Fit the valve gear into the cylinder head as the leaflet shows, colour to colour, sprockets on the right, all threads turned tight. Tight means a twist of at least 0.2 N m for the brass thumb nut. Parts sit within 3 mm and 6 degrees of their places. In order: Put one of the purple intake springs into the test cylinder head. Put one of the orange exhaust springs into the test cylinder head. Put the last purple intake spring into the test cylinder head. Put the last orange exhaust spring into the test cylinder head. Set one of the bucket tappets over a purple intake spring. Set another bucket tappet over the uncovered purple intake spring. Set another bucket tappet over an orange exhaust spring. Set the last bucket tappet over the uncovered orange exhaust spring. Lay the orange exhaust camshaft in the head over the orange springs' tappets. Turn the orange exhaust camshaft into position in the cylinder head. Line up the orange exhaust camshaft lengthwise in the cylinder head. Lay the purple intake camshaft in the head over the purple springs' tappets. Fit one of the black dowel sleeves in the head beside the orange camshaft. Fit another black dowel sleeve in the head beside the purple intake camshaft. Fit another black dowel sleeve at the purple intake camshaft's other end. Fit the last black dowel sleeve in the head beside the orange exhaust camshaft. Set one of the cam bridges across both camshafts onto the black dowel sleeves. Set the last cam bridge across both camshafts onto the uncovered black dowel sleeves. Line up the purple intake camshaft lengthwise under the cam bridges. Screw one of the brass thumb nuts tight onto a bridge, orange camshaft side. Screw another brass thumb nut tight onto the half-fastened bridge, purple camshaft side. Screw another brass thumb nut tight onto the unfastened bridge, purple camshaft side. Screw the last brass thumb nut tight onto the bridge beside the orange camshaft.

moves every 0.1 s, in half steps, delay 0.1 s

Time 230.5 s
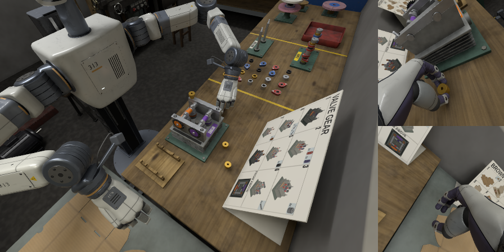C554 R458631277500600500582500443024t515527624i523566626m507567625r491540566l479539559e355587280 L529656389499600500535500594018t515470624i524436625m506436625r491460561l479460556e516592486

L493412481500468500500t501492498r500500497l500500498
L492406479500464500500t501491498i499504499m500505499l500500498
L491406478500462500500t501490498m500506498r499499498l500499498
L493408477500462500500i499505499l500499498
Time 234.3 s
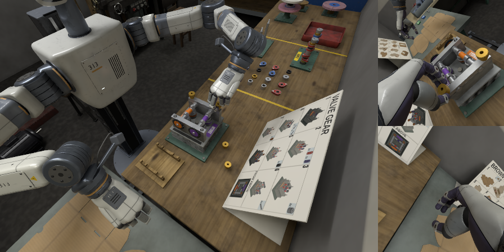C554 R458631277500600500582500443024t515527624i523566626m507567625r491540566l479539559e355587280 L520624364500600500576500565019t516471625i524437625m506437625r490457556l478458551e522584456

L500502500502472499500t500503499i500495500m500495500
L501500502502428499500m500497500e495484563
L501498502500404500500t500501500
L500498500499398498500r500502502l500500502e484456568
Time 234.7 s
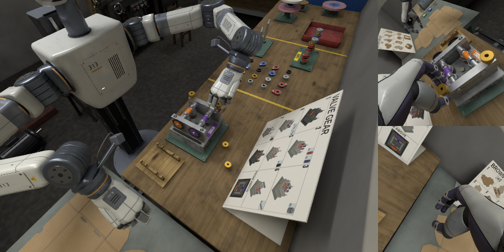C554 R458631277500600500582500443024t515527624i523566626m507567625r491540566l479539559e355587280 L520624364500600501565499576026t516474624i524433625m506432625r490458556l478458551e522584458

L500500500499404498500t499501500r500501506l500501503
L499498498497410499500t499500500e480444536
L499498498498412501500r500500504l501502505
L500498500500412500500
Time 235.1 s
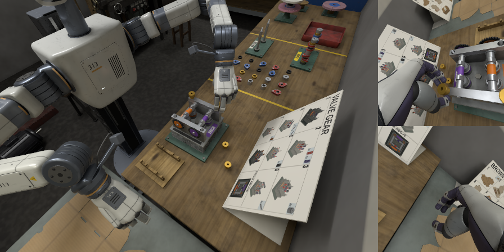C554 R458631277500600500582500443024t515527624i523566626m507567625r491540566l479539559e355587280 L520624364500600500494500600027t515475624i524432625m506432625r490459562l478459554e518575469

L500500500500412500500r500500502l500500503
L499500498500410500500l500500502
L499500498498404501500r500500502
L501500497500396500500r500500502
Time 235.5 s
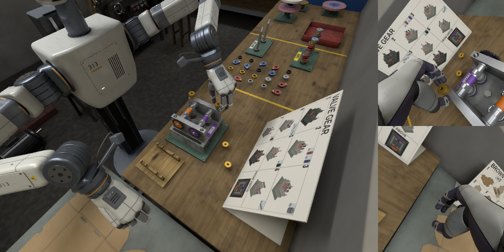C554 R458631277500600500582500443024t515527624i523566626m507567625r491540566l479539559e355587280 L520624364500600500437500578027t515474624i524432625m506432625r490460564l478460558e516566466

L501498497500390500500l500501501
L501498497500388500500e482462395
L499500498500388500500
L500502500502388499500e475480394
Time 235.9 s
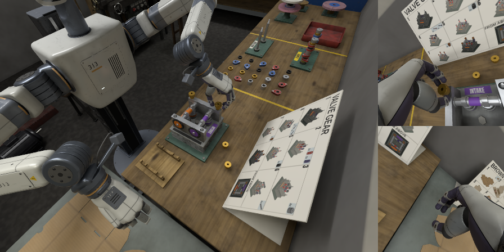C554 R458631277500600500582500443024t515527624i523566626m507567625r491540566l479539559e355587280 L520624363500600499401500512027t515474624i524432625m506432625r491460565l478461559e514558450

L498502501503388501500
L498502501503388501500e474500406
L497502499501388502500t500496500i500504500m500504500e467494414
L497500499501390502500e460486422
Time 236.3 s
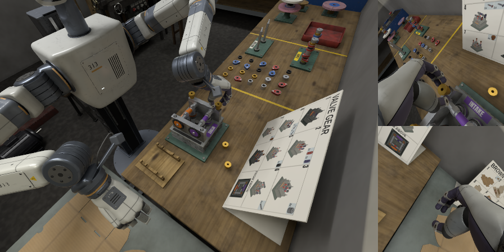C554 R458631277500600500582500443024t515527624i523566626m507567625r491540566l479539559e355587280 L520624364501600500421500438027t515474624i524432625m506432625r491460566l478461560e509556430

L499498498501396502500t500496500i500504500m500504500e468498435
L499498498500412500500t500501500i500504500m500504500
L500502500500446500500i500499500m500502500
L500502500500500500500t501496499i499501499
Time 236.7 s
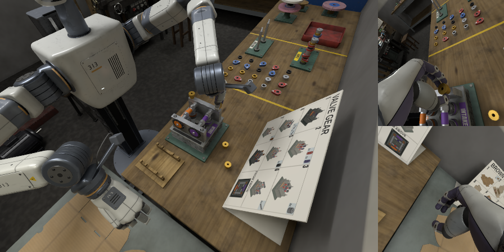C554 R458631277500600500582500443024t515527624i523566626m507567625r491540566l479539559e355587280 L520624363501600500478500402021t515472624i524436625m507436626r491460566l478461560e503555417

L500500500500552500500t501491498i499503499m500503498r500500498l501499498
L500498500500586500500t501493499i499502500m500502499r500500497e501470539
L500500500500604500500t500494499i500503500m500503499l501500497
L500500500500610500500t499493498i500504499r499500497l500500498
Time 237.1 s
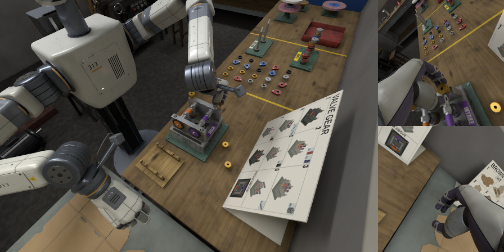C554 R458631277500600500582500443024t515527624i523566626m507567625r491540566l479539559e355587280 L520624363500600500442500418019t516470624i523436625m506436625r491460563l479460558e503554420

L500500500500610500500t499492498m500504499r499500497l500500498
L502500499500612500500t499491498i499505499m500505498l500500498
L502500499500610500500i499504499r500499497l501499498
L500500500500610500500t500489497i499505499m500506498l501499498e527518605
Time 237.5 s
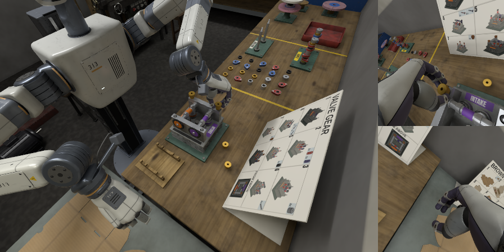C554 R458631277500600500582500443024t515527624i523566626m507567625r491540566l479539559e355587280 L520624363500600500401500484018t515470624i524437625m506437625r490460560l479460555e507551435

L500500500500610500500t501489497r500499497l500499498
L500500500501610502500e524540604
L502500499501608502500r500499498l500500498
L500500500498602501500e514546580
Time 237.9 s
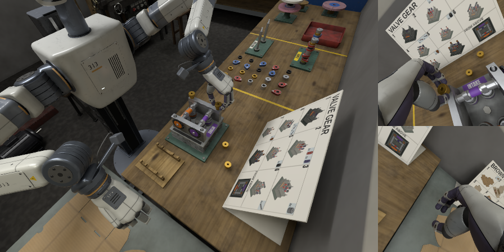C554 R458631277500600500582500443024t515527624i523566626m507567625r491540566l479539559e355587280 L520624364500600501418499558018t515470624i523437625m507437625r490459557l478459553e513557456

L500500500498596501500
L500500500500590500500t500489497r500499499l500499499
L499500498500588500500e519562520
L499500498500588500500e525582506
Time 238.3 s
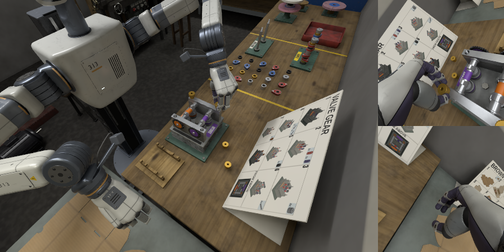C554 R458631277500600500582500443024t515527624i523566626m507567625r491540566l479539559e355587280 L520624364500600501471499596018t515470624i523437625m507437625r490458556l478459551e516566469

L500500500498592501500e529600486
L500500500500596500500
L500500500500604500500
L499500498499606498500t499492498i500504499m500504499
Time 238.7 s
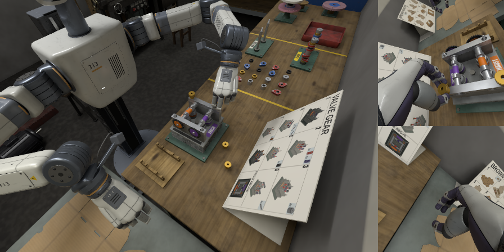C554 R458631277500600500582500443024t515527624i523566626m507567625r491540566l479539559e355587280 L520624364500600501536499593018t515470624i524437625m507437625r490457556l478458551e521583466

L499500498498594501500t500497500i500501500m500501500
L499500498498570501500t500501500i500499500m500499500
L500500500500518500500t500503500i500496500m500497500
L500500500501464497500t499503500i500496500m500496500
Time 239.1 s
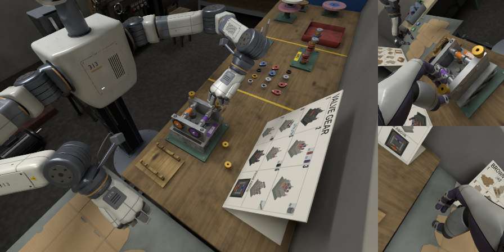C554 R458631277500600500582500443024t515527624i523566626m507567625r491540566l479539559e355587280 L520624363499600500581501559021t516472625i524436626m507437625r490457556l478458551e522589453

L499500503501422497500m500496500e496482564
L499500503502402499500i500498500r500501502l500501501
L501498502500398500500r500503503e486460571
L499498498497402499500r500502506l501502505
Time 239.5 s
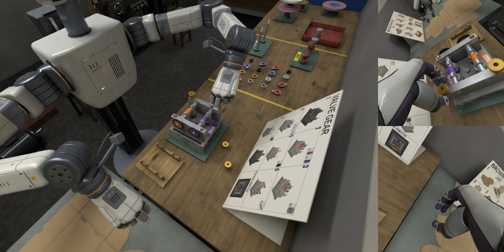C554 R458631277500600500582500443024t515527624i523566626m507567625r491540566l479539559e355587280 L520624364500600501538499592027t515474625i524432626m507432625r490458557l478459551e522586462

L499498498497406499500r500501504l501501504e484450532
L497500499500408500500r500500503
L500500500500410500500r500500502l500500502
L499500498500408500500r500500502e491452473
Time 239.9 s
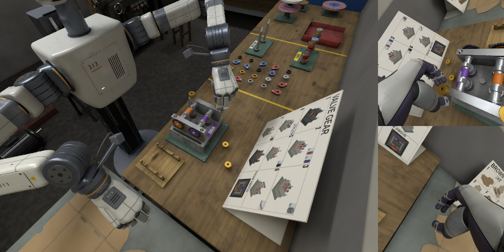C554 R458631277500600500582500443024t515527624i523566626m507567625r491540566l479539559e355587280 L520624364500600500474500596027t515475625i524432625m507432625r490460562l479460556e519577470

L501500497498404501500r500500502l500500502
L501498497500396500500r500500502l500500502e491448436
L500500500500392500500r500500502
L500500500500388500500r500500502l500500502e485454401
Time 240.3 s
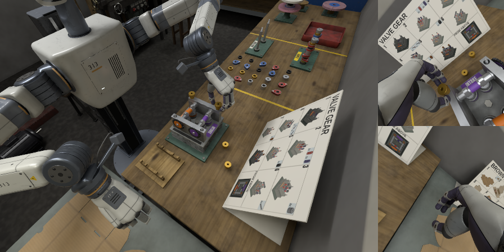C554 R458631277500600500582500443024t515527624i523566626m507567625r491540566l479539559e355587280 L520624364499600500418500557027t515475625i524432625m507432625r490460564l478460558e517567462

L499500498500388500500
L499500498502388499500
L499500498503388501500e476486396
L500502500503388501500e463474402
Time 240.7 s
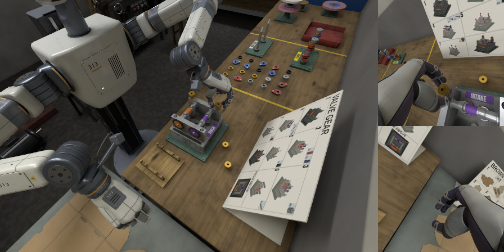C554 R458631277500600500582500443024t515527624i523566626m507567625r491540566l479539559e355587280 L520624363500600499402500483027t515475625i524432625m507432625r490460566l478460560e514561442

L498500501501388502500t500495500i500504500m500504500e453464409
L497500499500390500500t500494500i500505500m500505500e453470416
L497498499500392500500t500494500i500506500m500505500e463490429
L500500500500404500500t500499500i500506500m500505500
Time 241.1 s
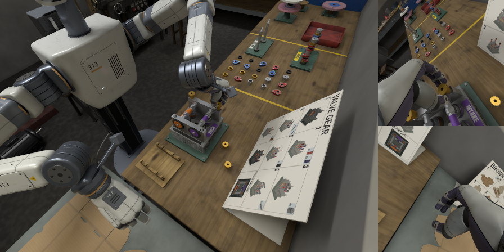C554 R458631277500600500582500443024t515527624i523566626m507567625r491540566l479539559e355587280 L520624364501600500443500418021t514471625i524436626m507436626r490460566l478460560e506555424

L502500499501422502500t501496499i499502499m499502499
L500502500501452502500t502491497i499503498m499504498r500500498l501500498
Lt502486496i499504498m499505497r500500497
Ll501500497
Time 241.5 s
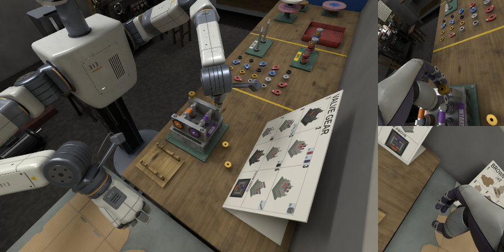C554 R458631277500600500582500443024t515527624i523566626m507567625r491540566l479539559e355587280 L520624363500600500487500401018t514470625i524437625m506437625r490460565l479460559e504558416

L500500500500500500500i499505499m500505498r500500497
Lr500500497l500500498
Lr500500497l500500498
L500500500500510500500r500500497l500499498
L500500500500534500500
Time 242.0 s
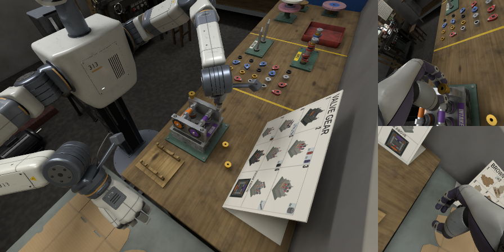C554 R458631277500600500582500443024t515527624i523566626m507567625r491540566l479539559e355587280 L520624363500600500487500401017t514470624i524437625m506437625r490460561l479460556e504558415

L501500502498562501500i499506498r500499497l500499498e499474525
L501500502498588501500
L501498502499604498500
L503498501499608498500r499499499l500499498e513476567
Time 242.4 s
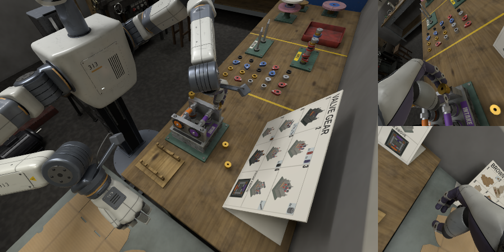C554 R458631277500600500582500443024t515527624i523566626m507567625r491540566l479539559e355587280 L520624363500600500450500414017t515470624i524437625m506437625r491459558l479459553e504554420

L503500501500610500500
L502500499500610500500e521490588
L502498499500612500500r500499499
L502500499500612500500e524514604
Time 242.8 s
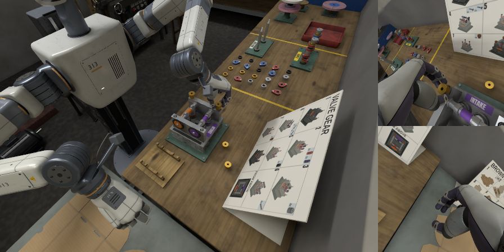C554 R458631277500600500582500443024t515527624i523566626m507567625r491540566l479539559e355587280 L520624364500600500404500473017t515470624i524437625m506437625r490459557l478458551e507551435

L502500499500612500500
L502500499500610500500e524540604
L502500499498606501500
L502498499498598501500
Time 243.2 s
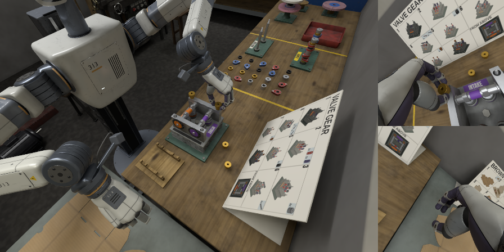C554 R458631277500600500582500443024t515527624i523566626m507567625r491540566l479539559e355587280 L520624364500600501413499550017t515470624i524437625m506437625r490458556l478458551e512556456

L502500499500592500500e512544556
L500500500500590500500
L499500498500586500500t499488497r500499499e518558523
L501500497498586501500e525582510
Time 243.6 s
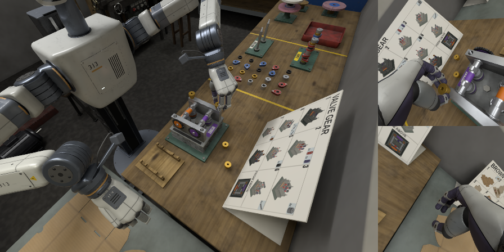C554 R458631277500600500582500443024t515527624i523566626m507567625r491540566l479539559e355587280 L520624364500600501463499593017t515470624i524437625m506437625r490458556l478458551e515565469

L500500500500592500500e529598486
L500500500500596500500e526598467
L500500500501604502500
L500500500501608502500t500491498i499505499m500504499
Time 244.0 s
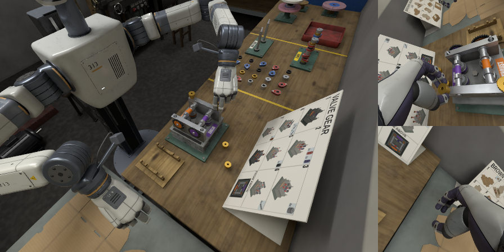C554 R458631277500600500582500443024t515527624i523566626m507567625r491540566l479539559e355587280 L520624364500600500525500597017t514470625i524437625m506437625r490457556l478458551e521583467

L499500498500596500500t500497499i500502499m500502499
L497500499500574500500t500501500i500499500m500499500e501506439
L498500501500522500500t500503500i500497500m500497500
L498500501502468499500t500504500i500495500m500495500
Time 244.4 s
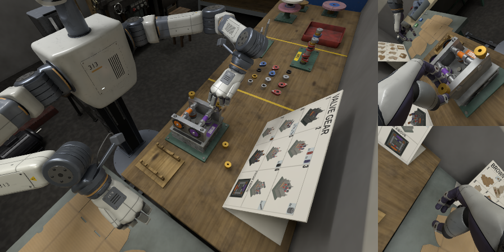C554 R458631277500600500582500443024t515527624i523566626m507567625r491540566l479539559e355587280 L521624364500600500579500561019t515471625i524436625m506437625r490457556l478458551e522589453

L499500503502426499500i500497500m500497500
L501500502500402500500t500503500m500498500r500501501l500500501e491476578
L500498500497396499500t500501500r500502504l500502504
L500498500497400499500r500503505l500501503
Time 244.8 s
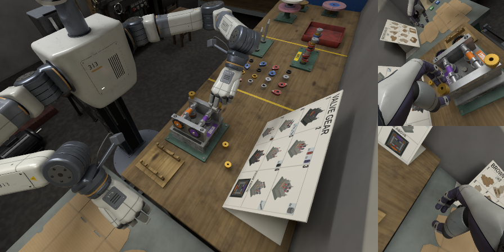C554 R458631277500600500582500443024t515527624i523566626m507567625r491540566l479539559e355587280 L520624364500600501556499583027t515474625i524432625m506433625r490457556l478458551e522587462

L497500499500404500500r500501506l501502505
L499500498500406500500l500500503
L499500498500406500500r500500502l500500503
L500500500498404501500r500500502l500500502e498474474
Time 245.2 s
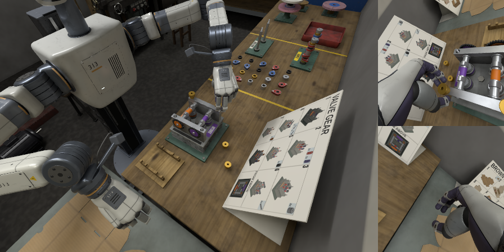C554 R458631277500600500582500443024t515527624i523566626m507567625r491540566l479539559e355587280 L520624364500600501480499598028t515475625i524432625m506432625r490460562l478460556e519580470

L500500500498398501500r500500502
L501498497500394500500r500500502
L501498497502390499500r500500502l501500501
L501500497502388499500e491460400
